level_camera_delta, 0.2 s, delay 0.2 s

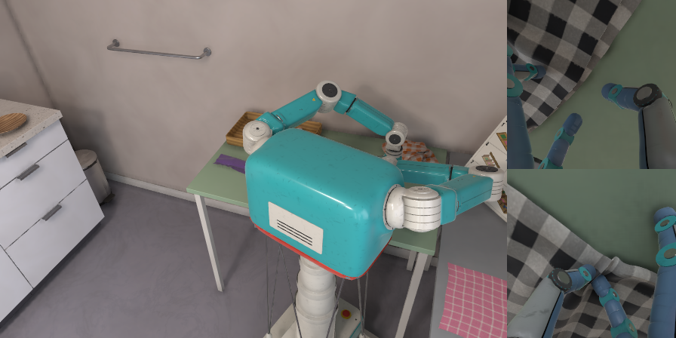R 388 1081 1034, 2 100 1, -76 1 65, 0, tips 0 -4 124, 76 0 122, 0 9 123, -79 0 121. L 446 1033 1161, 0 100 -3, -83 1 56, 32, tips 0 22 123, 92 0 112, 0 -23 123, -96 0 108. Base. Camera 1095, -6 62 78, 100 9 0

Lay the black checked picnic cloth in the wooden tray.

R500498498500500500501t500534469i500500500m500458454r502500501 L500500500500500500499t500501500i504500496m500500500r501500501 B500500500
